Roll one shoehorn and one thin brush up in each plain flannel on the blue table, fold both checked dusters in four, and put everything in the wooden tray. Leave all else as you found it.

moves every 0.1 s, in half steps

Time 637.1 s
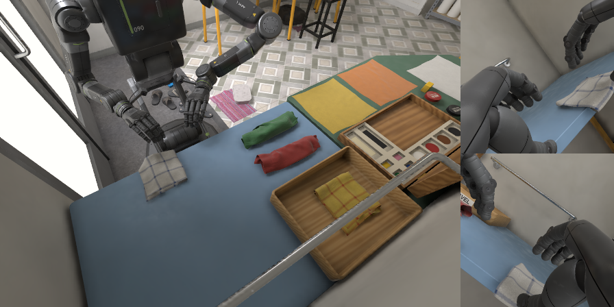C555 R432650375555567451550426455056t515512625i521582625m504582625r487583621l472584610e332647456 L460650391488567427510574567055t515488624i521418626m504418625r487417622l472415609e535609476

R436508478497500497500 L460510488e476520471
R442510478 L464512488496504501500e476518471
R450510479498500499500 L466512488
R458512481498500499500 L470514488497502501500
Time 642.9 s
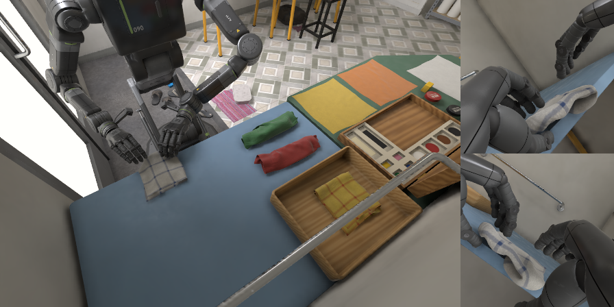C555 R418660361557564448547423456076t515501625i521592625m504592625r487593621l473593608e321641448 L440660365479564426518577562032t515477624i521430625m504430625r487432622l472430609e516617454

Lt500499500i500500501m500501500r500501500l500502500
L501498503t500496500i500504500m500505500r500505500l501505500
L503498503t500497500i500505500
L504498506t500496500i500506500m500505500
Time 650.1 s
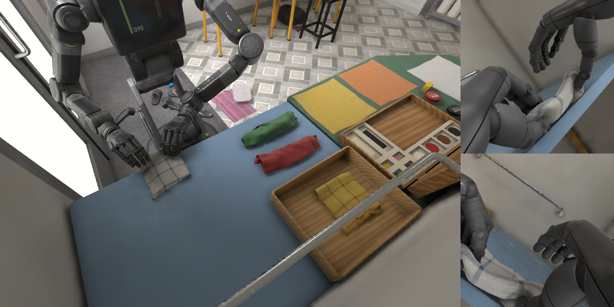C555 R425651352557564448547423456062t516508625i521586625m504585625r487585621l474585610e327645437 L441660367479564426517577562002t517460623i521443626m504444625r487449621l472447609e517617456

Rt499503500i500495500m500497500r500497500l499501499
R499502502t500501500i500498500m500498500r500496500l499499498
Rt500507499i500497500m500498500r500495500l499498498
Rt500499500i500499500m501500500r500499500l499503498
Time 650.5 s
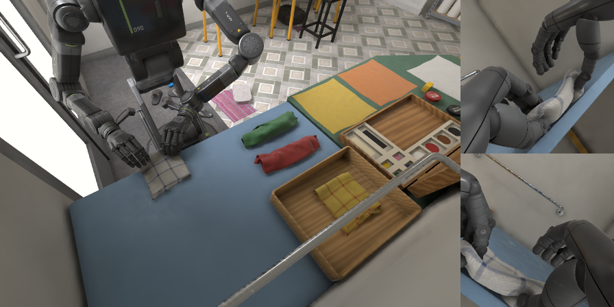C555 R425652353557564448547423456054t515513624i521581625m504582625r487579621l473581610e327645438 L441660367479564426517577562002t517460623i521443626m504444625r487449621l472447609e517617456

Rt500505500i500496500m500498500r500496500l499499499
Rt500501500i500498500r500498500
R501500503t500508500i500495500m500493500r500495500l500495500
R499504504t500504500i500495500m500489500r500495500l500495500
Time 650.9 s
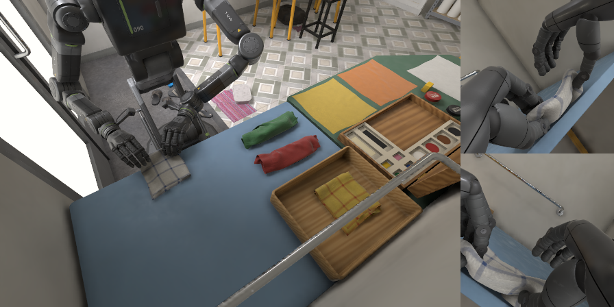C555 R425652353557564448547423456049t515515624i521579625m504580625r487577621l472580609e327645438 L441660367479564426517577562002t517460623i521443626m504444625r487449621l472447609e517617456

R499508504t500504500m500495500r500495500l500494500
R497508503t500504500i500495500m500495500r500496500l500495500
Ri500496500
Rt499500500i500500501m500499500r500497500l500497500
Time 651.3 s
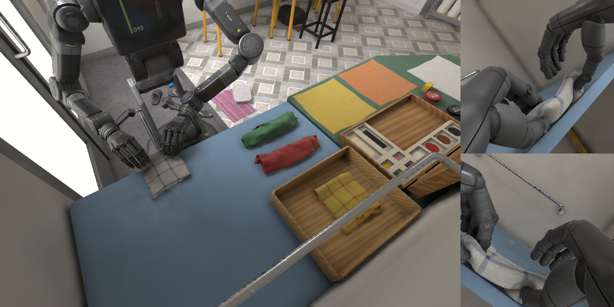C555 R424654353557564448547423456036t515521624i521572625m504572625r487571621l472574609e327644439 L441660367479564426517577562002t517460623i521443626m504444625r487449621l472447609e517617456

Rt500505499i500498500m500498500r500496500l500495500
Rt499500500i500499500m500501500r500499500l500499500
Rt500506499i500496499m500499500r500497500l500497500
Rt500500501i500499500m500499500r500502500l500502500
R501500503t500506500i500495500m500493500r500496500l500496500
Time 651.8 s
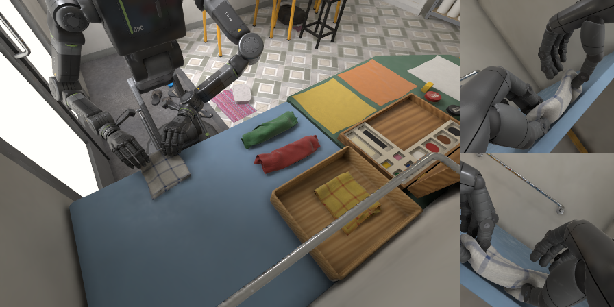C555 R424654353557564448547423456031t515524624i521570625m504571625r487569621l473571609e327644439 L441660367479564426517577562002t517460623i521443626m504444625r487449621l472447609e517617456

R499502504t500503500m500495500r500495500l500495500
R497506503t500505500i500495500m500495500r500495500l500495500
R497506503t500504500i500495500m500495500r500496500l500496500
R499504504t500504500
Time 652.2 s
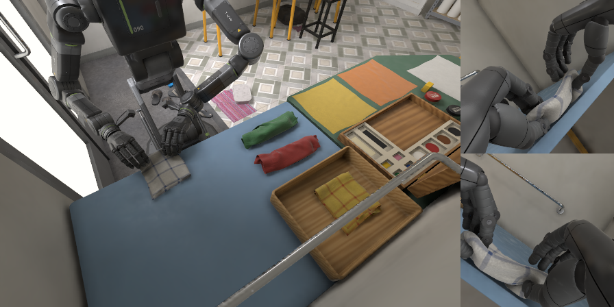C555 R424655354557564448547423456020t515529624i521564625m504564625r487563622l473565609e326644439 L441660367479564426518577562002t517460623i521443626m504444625r487449621l472447609e517617456

Ri500499500m500499500r500496500l500496500
Rt500508498i500496499m500499499r500495500l500495500
Rt501513496i500493498m500497499
Rt501513496l500497500
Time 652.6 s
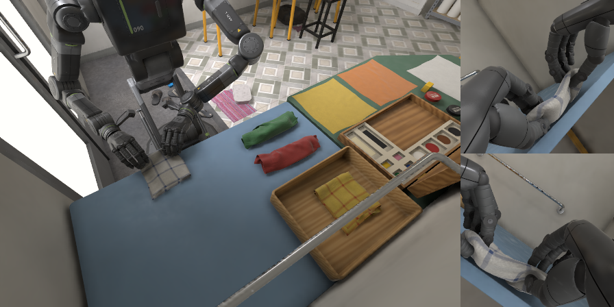C555 R424656354557564448547423456006t516539622i521558624m504561624r487558622l473560609e326644440 L441660367479564426517577562002t517460623i521443626m504444625r487449621l472447609e517617456

hold
Ri500497500m500498500r500498500l500498500
R500500500t500504499
R499500502t500505499i499496499m500498500
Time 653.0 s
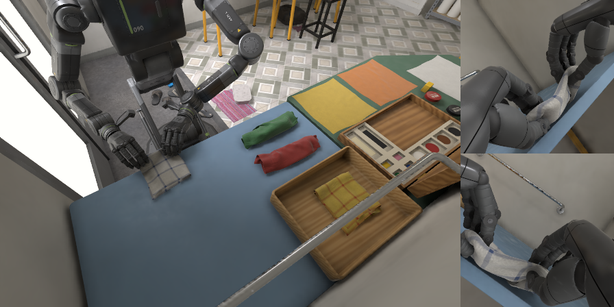C555 R424656354557564448547423456002t516541622i521557625m504559624r487557622l473558609e326644440 L441660367479564426517577562002t517460623i521443626m504444625r487449621l472447609e517617456

R499502502i499495498m500497499r500498500l500498500
Rt500506498
R499502502m500497499r500498500
Rt501507498l500499500
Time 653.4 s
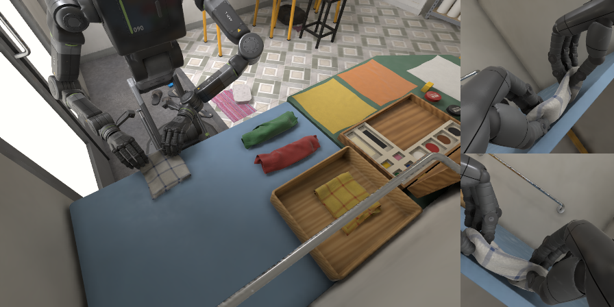C555 R423656354557564448547423456002t516541622i520557624m504558624r487554622l473557609e326644440 L441660367479564426517577562002t517460623i521443626m504444625r487449621l472447609e517617456

R501500503
R501498503
Ri500494498
Rm500497499r500499500l500499500
hold
R503490499i500493498 L503490499e502490494
R506480496 L506478496e507482492
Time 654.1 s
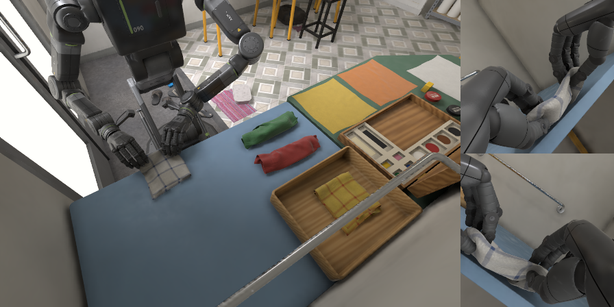C555 R423656354557564448547423456001t516542622i521558625m504558625r487553622l473555609e326644440 L441659367479564426518577562002t517460623i521443626m504444625r487449621l472447609e517616455

R510470491 L510466491e511476493
R513466487t500508497m501497499 L515460486e515474494
R518462485 L518456483e515470494
R520462484 L521456482e515468494
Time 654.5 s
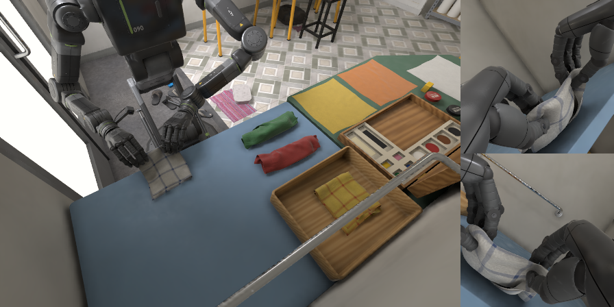C555 R426648351557564448547423457001t516541622i521557625m504558625r487553622l473555609e327644436 L444651363479564426518576562002t517460623i521443626m504444625r487449621l472447609e520611454

R521464482 L522456480e515468494
R522468480501500503500 L524458479502500501500e515468494
R524470481 L527462477e514468496
R523472482 L526468479
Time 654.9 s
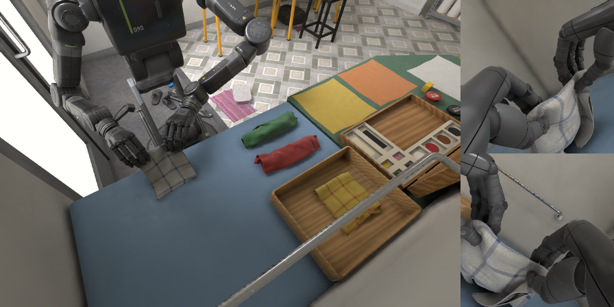C555 R430643347556565449548424456001t516541622i521557625m504558625r487553622l473555609e331645430 L449643359479565427517576563002t517460623i521443626m504444625r487449621l472447609e523604453

R520478486 L521476482501500498500
R515484488502500501500 L517480487
R509490492 L511486493
hold
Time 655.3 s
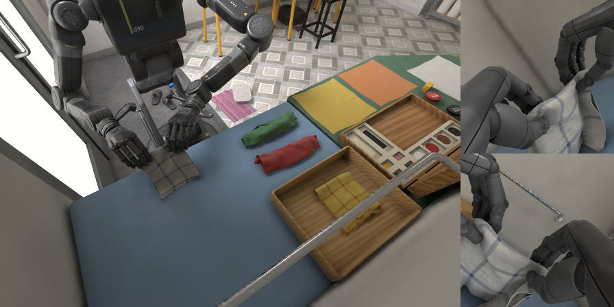C555 R433640344556566449548425455001t516541622i521557625m504558625r487553622l473555609e334646425 L452640356480566427518576563002t517460623i521443626m504444625r487449621l472447609e525601453

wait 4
R501496503
R501496504 L501498504
hold
hold
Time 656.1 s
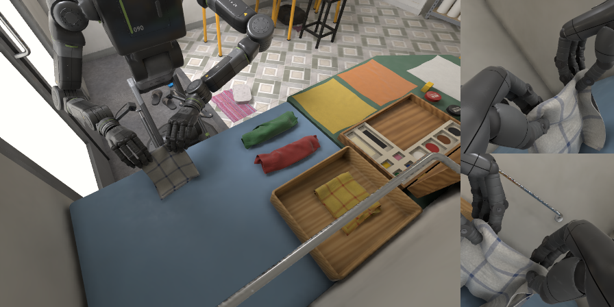C555 R433640345556566449548425455001t516541622i521557625m504558625r487553622l473555609e334646425 L452640356480565427518576563002t517460623i521443626m504444625r487449621l472447609e525601453

hold
hold
R507488492 L507488492502500501500
R515478482499500502500 L515478482
R524466474501500503500 L524466474503500499500
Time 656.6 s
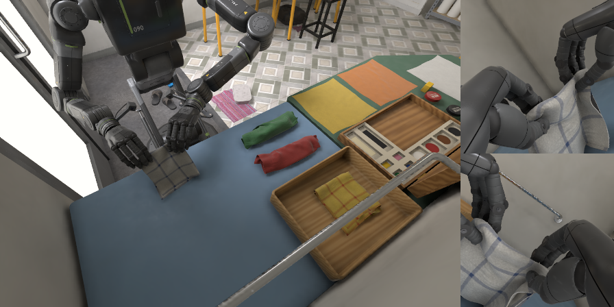C555 R434638344556566449548425455001t516541622i521557625m504558625r487553622l473555609e336646423 L453638355480566428518575564002t517460623i521443626m504444625r487449621l472447609e525599453

R530462474 L530462474e509460492
R533456478501500503500 L533458478503500499500e512456496
R534458482501500503500 L534458482e513460500
R532456488501500503500 L532458488502500501500
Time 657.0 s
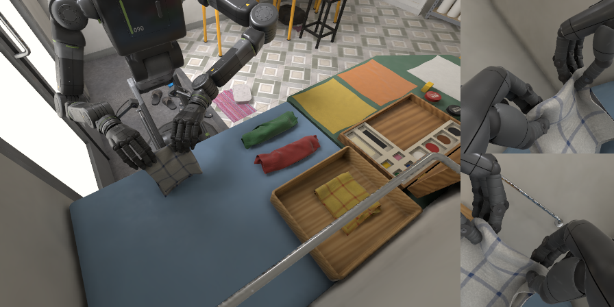C555 R441630338554568450550426454001t516541622i521557625m504558625r487553622l473555609e343645413 L460630349480568429518574565002t517460623i521443626m504444625r487449621l472447609e527591452

R530458491 L530458491502500501500
R532456498502500501500 L532456498503498499500
R535456503502498501500 L535454503
R540454507 L540454507
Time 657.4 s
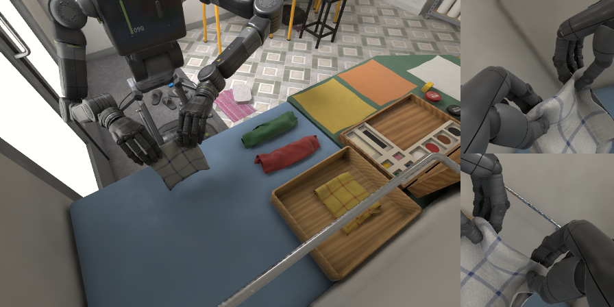C555 R448621337554569451551427454001t516541622i521557625m504558625r487553622l473555609e351645406 L467621348481569430518573566002t517460623i521443626m504444625r487449621l472447609e531583454

R542458512499498502500 L543458510502498501500e521460524
R544464515 L544464515e521462526
R541470516500498500500 L542472519
R542476519 L544478519501498498500
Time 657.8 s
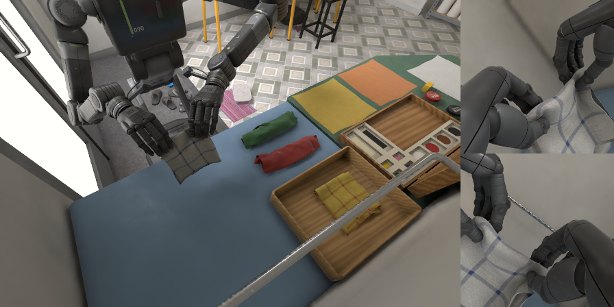C555 R457614339554569452552428454001t516541622i521557625m504558625r487553622l473555609e361644402 L476614351481569430517572567002t517460623i521443626m504444625r487449621l472447609e535576460

R543480521500498500500 L543480521
R545484524500498500500 L543484521500498500500
R545486524500498500500 L545486524
R547488524500498500500 L547488524500498500500e520494541
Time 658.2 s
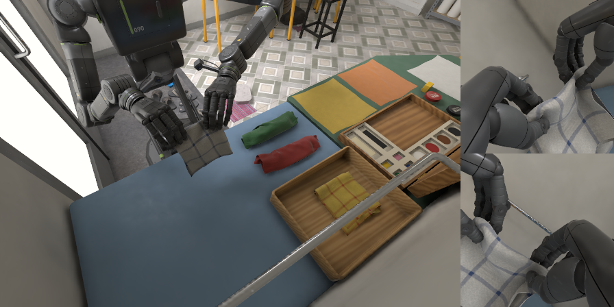C555 R465611343554569453552428455001t516541622i521557625m504558625r487553622l473555609e371644402 L484612355483570430517572568002t517460623i521443626m504444625r487449621l472447609e539575468

R548490527500498500500 L548488527500498500500e519494543
R546490526500498500500e535494497 L546490526500498500500e517498542
R540492524500498500500e521488488 L540494524500498500500e514504539
R530494519500498500500e514490490 L531496519500498500500e511504529
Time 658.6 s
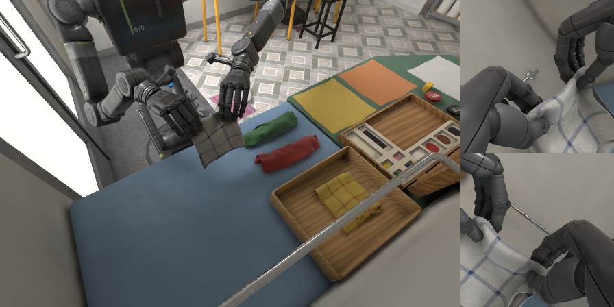C555 R476610349555570454553428455001t516541622i521557625m504558625r487553622l473555609e378643401 L495610361484570430515572568002t517460623i521443626m504444625r487449621l472447609e543574477

R521498513 L520498515
R512498508 L510498508
L501498503
hold
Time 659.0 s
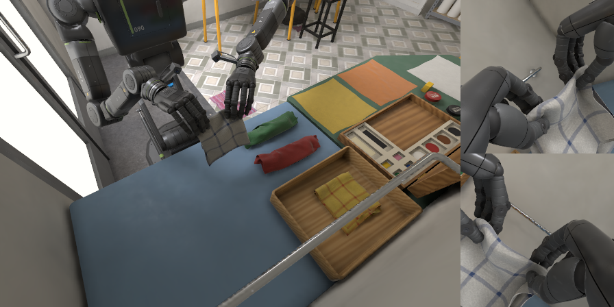C555 R479610351555570454554428455001t516541622i521557625m504558625r487553622l473555609e381643401 L498610362484570430515572568002t517460623i521443626m504444625r487449621l472447609e544575480

hold
hold
hold
R494498500 L496496501
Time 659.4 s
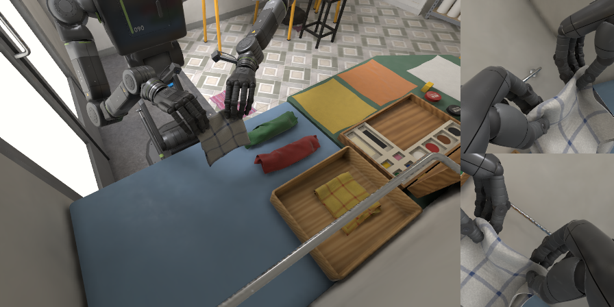C555 R479610351555570454554428456001t516541622i521557625m504558625r487553622l473555609e381643401 L498610362484570430515572568002t517460623i521443626m504444625r487449621l472447609e544575480

hold
hold
hold
hold
R496498501t500506498
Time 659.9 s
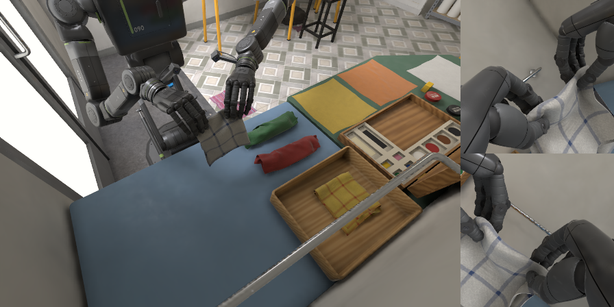C555 R479610350555570454554428456001t516541622i521557625m504558625r487553622l473555609e380643401 L498610362484570430515572568002t517460623i521443626m504444625r487449621l472447609e544575480

R494498500t500504499i500495499m500498499
R492498497t500502499i500496499
R492496497t499501500i500497499
R491498497t499501500m500499500r500499500l500499500
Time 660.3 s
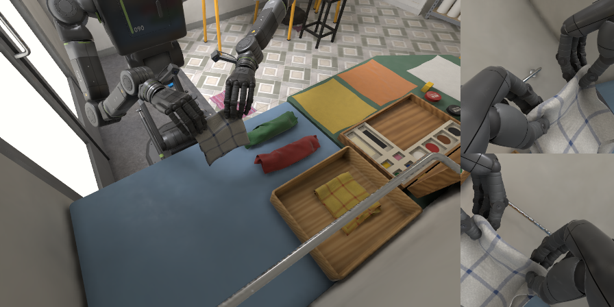C555 R478610350555570454554428456002t516540623i521557625m504557625r487553622l473555609e379643401 L498610362484570430515572568002t517460623i521443626m504444625r487449621l472447609e544575480

R491498497t499500500
R491498497i499498500
R489496496
R489498496t499500500
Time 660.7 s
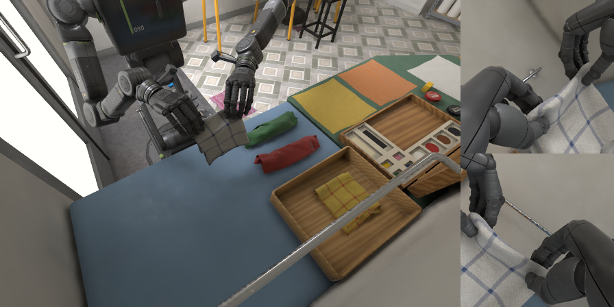C555 R476610349555570454554428456003t516539623i521557625m504557625r487552622l473554609e378643400 L498610362484570430515572568002t517460623i521443626m504444625r487449621l472447609e544575480

R491498497
R491498497
R492498497
R494498498
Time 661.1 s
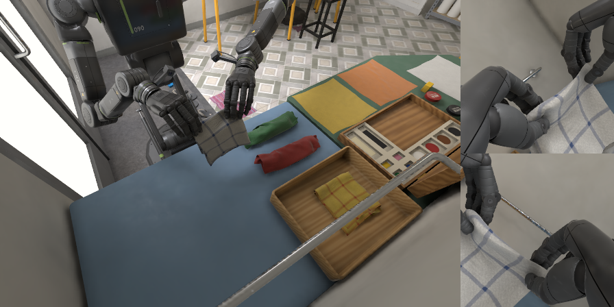C555 R475610348555570454554428456003t516538623i521556625m504557625r487552622l473554609e376643400 L498610362484570430515572568002t517460623i521443626m504444625r487449621l472447609e544575480

hold
R496498501
hold
hold
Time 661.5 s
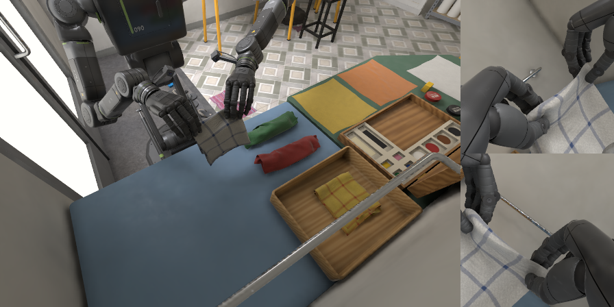C555 R474610348555570454554428456003t516538623i521556625m504557625r487552622l473554609e376643400 L498610362484570430515572568002t517460623i521443626m504444625r487449621l472447609e544575480

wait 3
R499498502
R503498503t500504499i500498499m500499500
Rt500505499i500497499m500498500
hold
